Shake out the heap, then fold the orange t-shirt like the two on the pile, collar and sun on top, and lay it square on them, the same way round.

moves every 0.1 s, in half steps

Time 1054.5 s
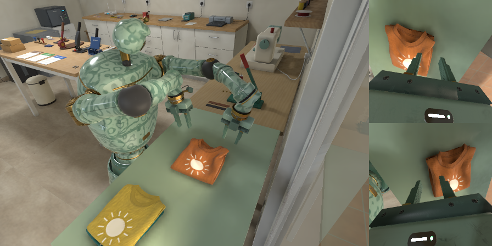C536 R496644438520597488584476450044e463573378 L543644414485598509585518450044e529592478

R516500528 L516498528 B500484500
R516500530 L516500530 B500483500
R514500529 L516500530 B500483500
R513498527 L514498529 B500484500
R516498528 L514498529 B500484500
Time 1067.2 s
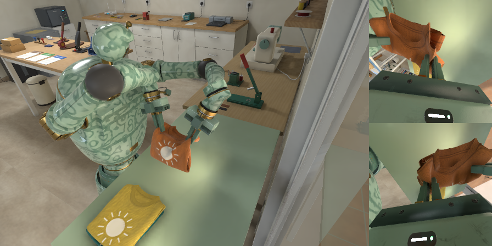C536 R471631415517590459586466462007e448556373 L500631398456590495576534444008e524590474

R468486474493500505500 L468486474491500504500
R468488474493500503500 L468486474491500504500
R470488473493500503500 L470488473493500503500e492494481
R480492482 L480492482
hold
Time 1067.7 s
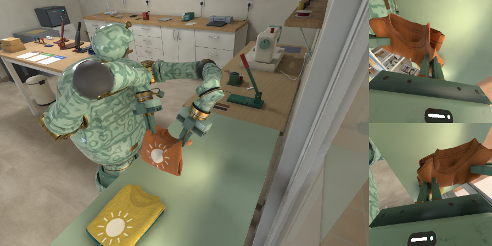C536 R464629409515588455587467463007e443552369 L493629392454588490575532442008e523590470

R501500502498502501500
R501500502
hold
hold
hold
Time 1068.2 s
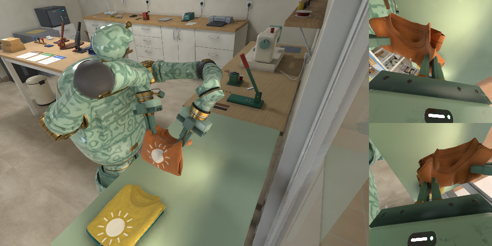C536 R464629409514588454587467463007e444552370 L493629392454588490575532442008e523590470

hold
hold
hold
hold
hold
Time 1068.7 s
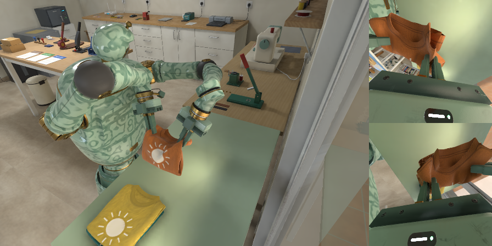C536 R465629409514588454587467463007e444552370 L493629392454588490575532442008e523590470

hold
hold
hold
hold
hold
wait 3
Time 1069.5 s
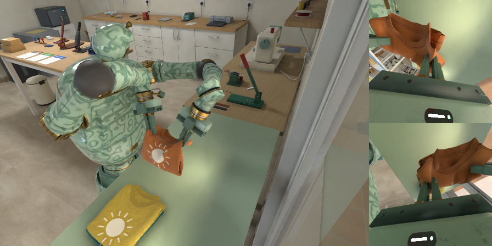C536 R465629409514588454587467463007e444552370 L493629392454588490575532442008e523590470

B500498500
B498491500
B496480500
B495470500
B493462500
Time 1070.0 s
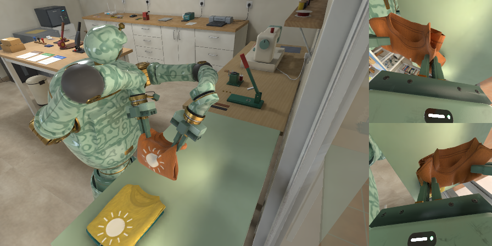C536 R458629402514588454587467463007e439552364 L486629385454588490575532442008e518590464

B492455500
B491449500
B490446500
B490445500
B490445500
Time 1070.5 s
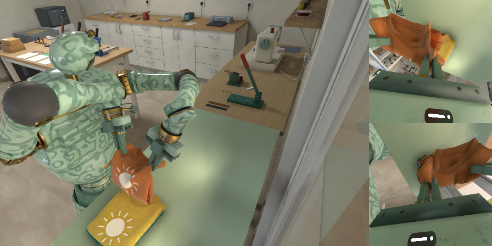C536 R439629380514588454587467463007e420552343 L467629363454588490575532442008e499590443

B490448500
B491453500
B493460500
B494467500
B496477500
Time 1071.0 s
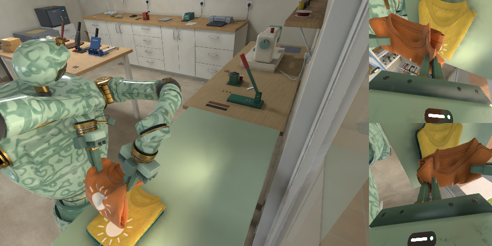C536 R425629364514588454587467463007e404552325 L453629347454588490575532442008e483590425

B498487500
hold
hold
hold
hold
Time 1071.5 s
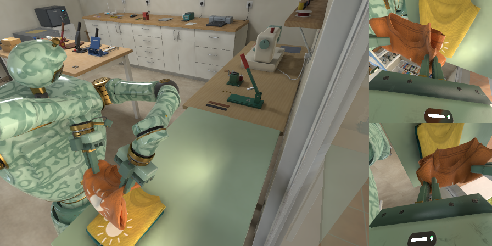C536 R423629362514588454587467463007e402552322 L451629345454588490575532442008e481590422

hold
hold
hold
hold
hold
